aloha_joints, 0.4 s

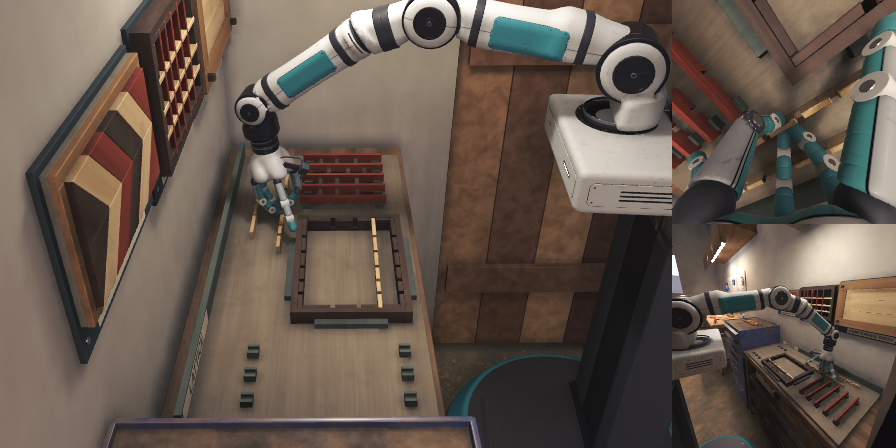R joints 7 73 53 -2 64 -11, 714 -89 40, -17 -1 -99, 98 8 -17, 8, tips 0 -12 147, 113 -36 129, 7 10 147, -7 10 147, -110 -35 132. Torso joints 746. Base. Camera 463 1218 881, 8 -83 -56, -100 -9 -1
[0.124, 1.282, 0.917, -0.036, 1.109, -0.187, 0.05, 0.000, -0.012, 0.147, 0.113, -0.036, 0.129, 0.007, 0.010, 0.147, -0.007, 0.010, 0.147, -0.110, -0.035, 0.132, 0.746, 0.000, 0.000, 0.000]

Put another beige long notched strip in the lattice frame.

[0.108, 1.136, 1.080, -0.030, 1.071, -0.174, 0.09, 0.000, 0.017, 0.124, 0.104, -0.034, 0.137, -0.009, -0.012, 0.127, 0.008, -0.011, 0.128, -0.103, -0.034, 0.138, 0.746, 0.000, 0.000, 0.000]
